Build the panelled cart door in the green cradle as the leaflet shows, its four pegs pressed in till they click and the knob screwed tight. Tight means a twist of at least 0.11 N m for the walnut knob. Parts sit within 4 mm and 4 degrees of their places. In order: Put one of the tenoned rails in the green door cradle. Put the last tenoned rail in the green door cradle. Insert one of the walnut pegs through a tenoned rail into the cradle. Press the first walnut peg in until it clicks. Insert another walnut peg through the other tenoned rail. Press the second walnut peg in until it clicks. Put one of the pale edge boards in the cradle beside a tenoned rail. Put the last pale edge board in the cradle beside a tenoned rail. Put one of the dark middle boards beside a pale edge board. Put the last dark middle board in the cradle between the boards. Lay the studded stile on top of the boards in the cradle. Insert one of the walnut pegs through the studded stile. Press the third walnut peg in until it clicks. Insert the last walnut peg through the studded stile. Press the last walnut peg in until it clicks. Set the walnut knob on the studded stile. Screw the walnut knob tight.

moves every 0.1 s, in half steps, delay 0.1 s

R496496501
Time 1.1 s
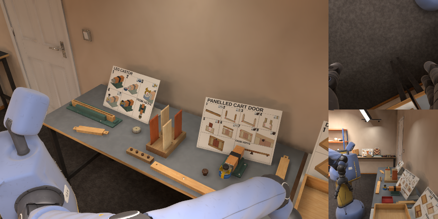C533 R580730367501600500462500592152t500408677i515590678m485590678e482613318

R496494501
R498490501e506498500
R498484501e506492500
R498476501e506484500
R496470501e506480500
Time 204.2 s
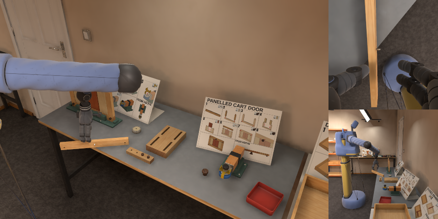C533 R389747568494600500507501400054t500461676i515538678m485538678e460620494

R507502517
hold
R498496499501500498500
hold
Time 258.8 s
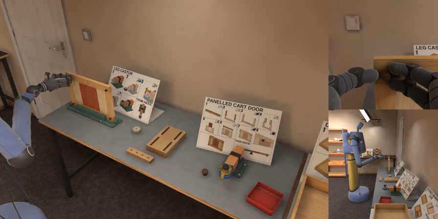C533 R332711680555504584583507445018t500480659i515520660m485520660e319733508

R483498476i500499500m500499500e507498481
R482498474499500496500i500499500e498500480
R485498484
hold
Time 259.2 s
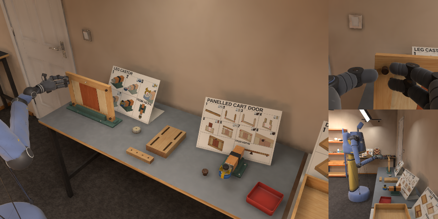C533 R329711674554504584584500446017t500479659i515519660m485520660e319733503

hold
hold
Rt500504500i500496500m500496500
R501498498t500505500i500495500m500495500
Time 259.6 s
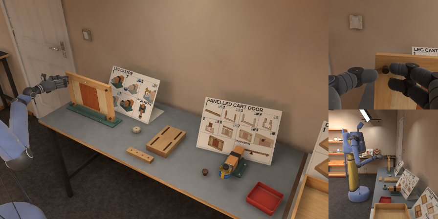C533 R329711675554503584584500446017t500479659i515519660m485519660e319733503

R505498496i500495500m500495500
R509496495t500504500i500495500m500495500
R509496495t500503500i500495500m500495500
R508498498t500504500i500495500m500495500
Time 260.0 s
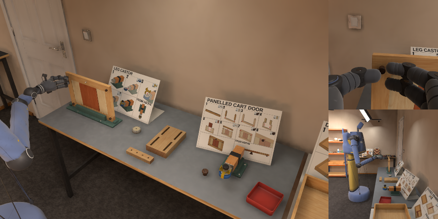C533 R331711674555503584584501445006t500485659i515513660m485513660e320733502

R506498500498500499500t500504500i500495500m500495500
R504496505t500504500i500496500m500495500
R502496508500500500500t500501500i500499500m500499500
R503498510t500503497i500497498m500497498
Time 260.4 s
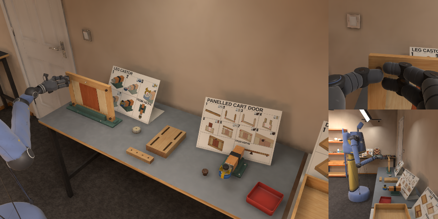C533 R333711674554504584584500445000t500489659i515508660m485508660e322732502

R505498509t500508495i500493496m500493496
R505498509t500512492i500489494m500490494
R503498510t500511493m500490495
R503498510t500507496i500494497m500494497
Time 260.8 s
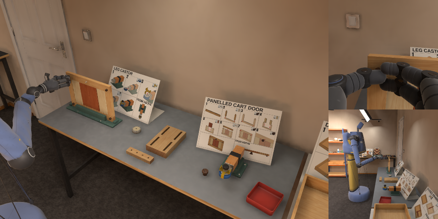C533 R334711676555504584584500445000t500494656i515504658m485504658e322732503

R503498510t500503499i500498499m500498499
R503498510t500499501i500501501m500501501e511496509
R503498510t500497502i500502501m500502501e511494509
R505498511
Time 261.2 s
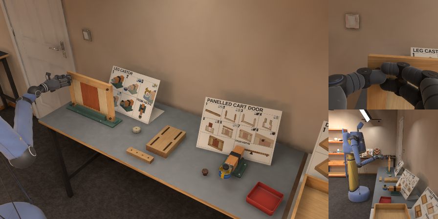C533 R335711678555504584584500445000t500493656i515505659m485505659e323732505

R506498513t500503499i500497499m500497499
R505500515t500508496i500493496m500493496
R506498515t500510494i500491494m500491494
R509498516t500508496
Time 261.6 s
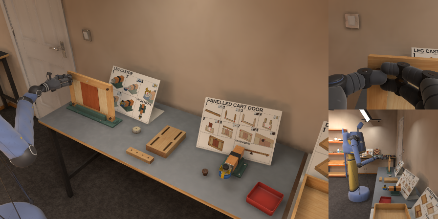C533 R336711679554504584584500446000t500495654i515505658m485505658e324731506

R511498517t500507497i500492496m500492496
R511498516t500506498i500493497m500493497
hold
R500498500t500505497i500494497m500494497
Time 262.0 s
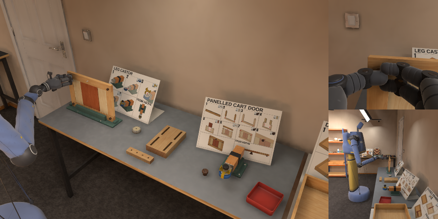C533 R337711680554504584584500446000t500496653i515504657m485504657e324731507

hold
R501498504t500505497i500495497m500495497
Rt500505497
Rt500504497
Ri500496497m500496497
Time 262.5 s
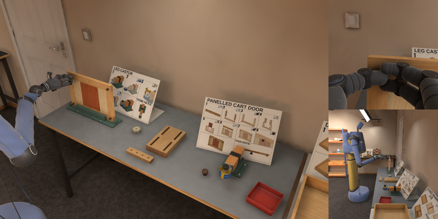C533 R337711680554504584584500446000t500495653i515504657m485504657e324731507

R493498492t500501499i500500499m500500499
R478498467t500487505i500514503m500514503
R484496444493496498500t500473505i500528504m500528504e501500439
R508496429480486495500t500471505i500525503m500525503e549478411
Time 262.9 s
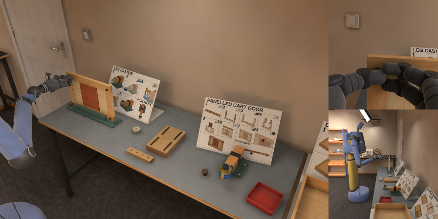C533 R334712676554505584584500446000t500489655i515510658m485510658e322732504

R534494423469478494500t500477504i500522502m500522502e599450398
R546494428465476496500t500489502i500511500m500511500e627428400
R550494437467476495500t500496501i500505500m500505500e639408411
R551496441465476496500e646390415
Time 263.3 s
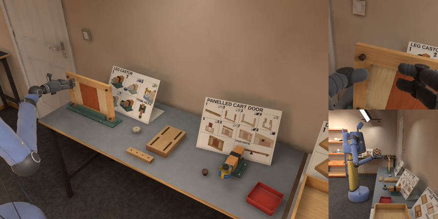C533 R343711659541523588591485462051t500462660i515536660m485536660e345719481

R548496444465476496500t500502499e639378421
R544494445468476497500i500499500m500499500e628374433
R543494448470478496500t500502499e617372445
R543496448470478496500
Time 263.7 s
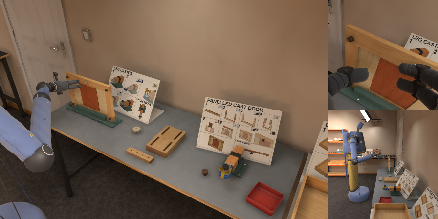C533 R351711649530540587595476478049t500463659i515535660m485535660e364702470

R545496447468478497500i500499500m500499500
R546496445466476498500
R548494444464476498500t500501500i500499500m500499500
R550496444462476499500e571388502
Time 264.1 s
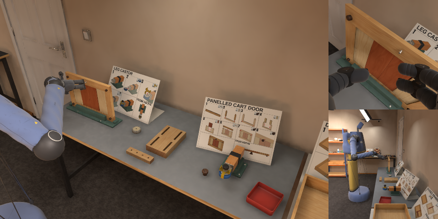C533 R361710637519556580595470498047t500464659i515534660m485534660e382679463

R557496437460474497500e563390509
R565494429455472495500e558394514
R569492421450470494500
R575492415444466494500
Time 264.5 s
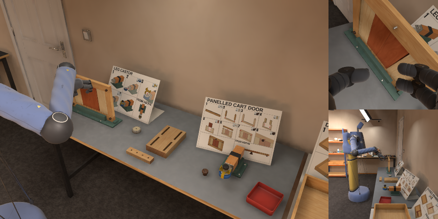C533 R373711623508576564592470524046t500465659i515534660m485534660e394658463

R576492417444466495500
R558492435455474497500
R539492455468482497500
R531494464472486496500
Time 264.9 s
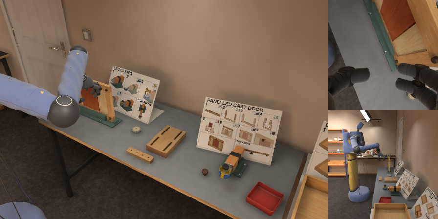C533 R387710607500592538583479552046t500465659i515534660m485534660e402643469

R529494464474486495500e516466535
R529496464474486497500e521442529
R530496466476484497500e524418526
R530496466476484497500e523412529
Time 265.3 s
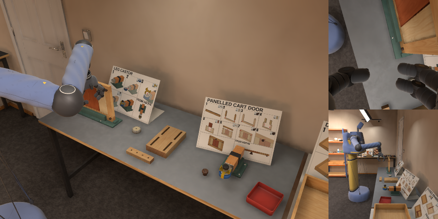C533 R393710599499598522576487563046t500465659i515534660m485534660e405635475

R529494464476486497500e520410525
R529494464476486497500e517414528
R529494464478486496500e513418530
R521494473482490497500e508442529
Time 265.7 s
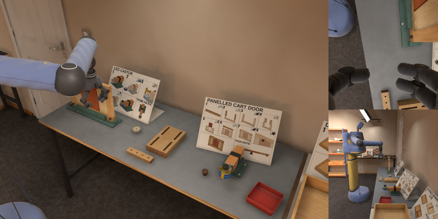C533 R400710591500600506568496573046t500465659i515534660m485534660e410616480

Re503472512
hold
hold
hold
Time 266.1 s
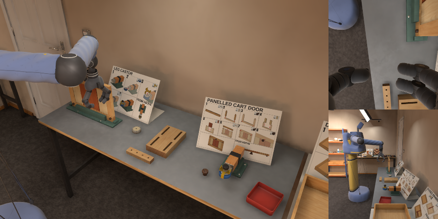C533 R402710588500600500566499575046t500465659i515534660m485534660e411608483

hold
hold
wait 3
B502496501
B505490503
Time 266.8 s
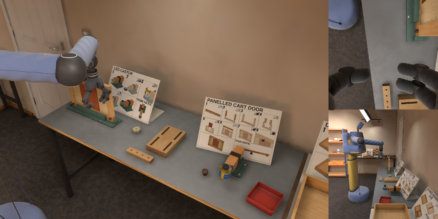C533 R402710588500600500566500575046t500465659i515534660m485534660e411608484

B508484505
R502500499 B511478507
B514472509
B516467510
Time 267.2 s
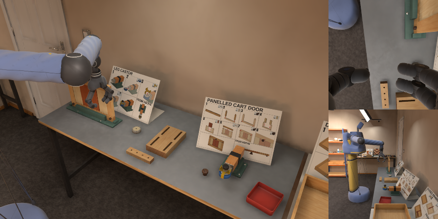C533 R408710588501600500565500576046t500465659i515534660m485534660e418608484

B519462512
B521458513
B523456513
B524454514
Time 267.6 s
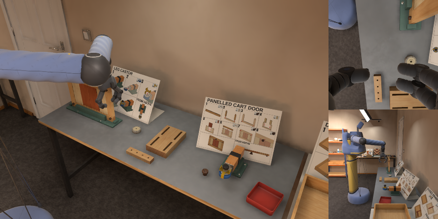C533 R422710588501600500563500578046t500465659i515534660m485534660e436608484

B524453515
B524453515
B523454514
B522455513
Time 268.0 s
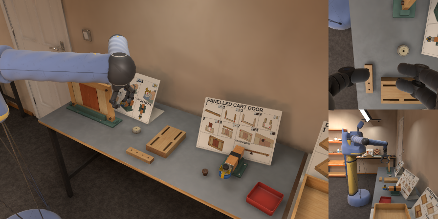C533 R441710588500600500559500581046t500465659i515534660m485534660e458608485

B521459513
B520463512
B517467510
B514471509
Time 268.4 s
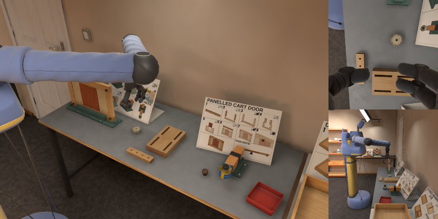C533 R457710589500600500556500583046t500465659i515534660m485534660e478607487

B511477507
B508484505
B505491503
hold
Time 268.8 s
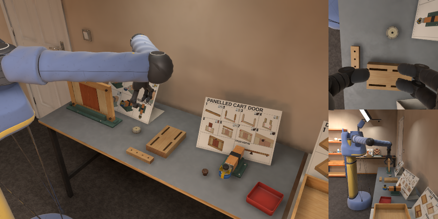C533 R466710589500600500554500584046t500465659i515534660m485534660e490607488

hold
hold
hold
hold
